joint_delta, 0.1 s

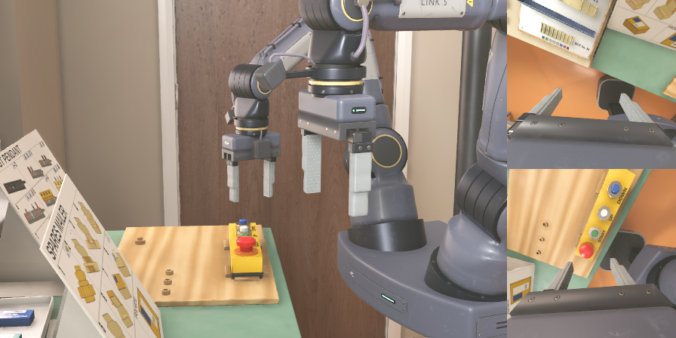R joints 5 4 16 121 -24 61 102, 337 -209 179, 1 0 -100, -98 -20 -1, 70. L joints 6 14 -2 74 -19 90 -9, 449 369 317, 0 0 -100, 0 -100 0, 110. Torso joints 486. Base. Camera 841 1131 523, -35 -92 -20, -93 36 0

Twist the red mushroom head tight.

R507462504497521537258500 B500500500
